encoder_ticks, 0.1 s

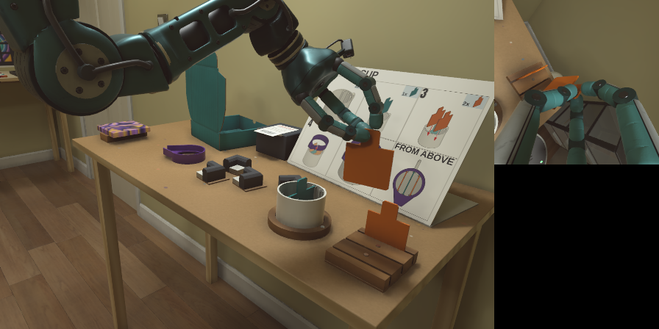R joints -19 13 102 -18 -73 120, 563 10 215, 43 -69 -59, -58 -71 40, 6, tips 0 -8 152, 14 8 152, -8 5 153. Torso joints 812. Base. Camera 210 -398 341, 36 87 -34, 93 -38 2
1830,2194,3206,1841,1214,3408,6,0,-8,152,14,8,152,-8,5,153,812,0,0,2048

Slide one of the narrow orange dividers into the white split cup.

1805,2141,3384,1943,1120,3248,0,0,-4,150,14,8,152,-3,2,151,812,0,0,2048
